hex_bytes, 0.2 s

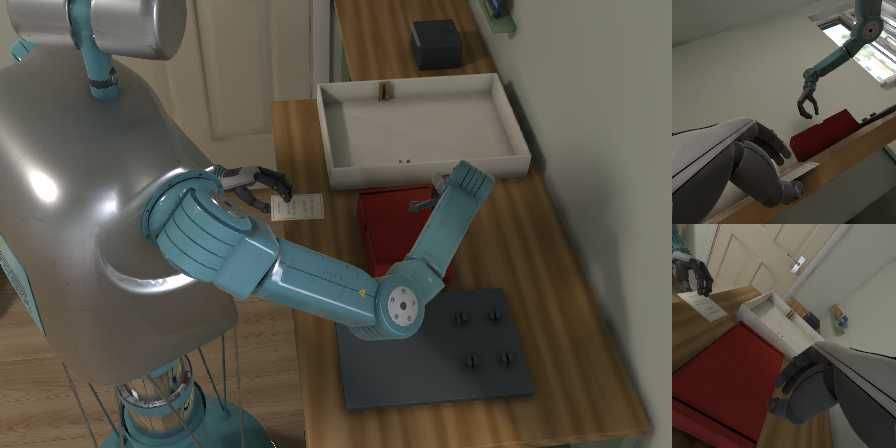R 211 1114 1062, 0 100 4, -1 -4 100, 16, tips 15 31 124, 21 63 125, 4 63 125. L -109 1246 1224, 79 54 -29, -57 82 -4, 34, tips 15 -22 124, 21 -72 125, 4 -71 125. Base. Camera 2049, 1 73 68, 100 -1 0

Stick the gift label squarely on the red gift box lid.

800800800800800800D3D8008008008008008008008008008128007EE800800800B9C80080080080080080080080E800800800800
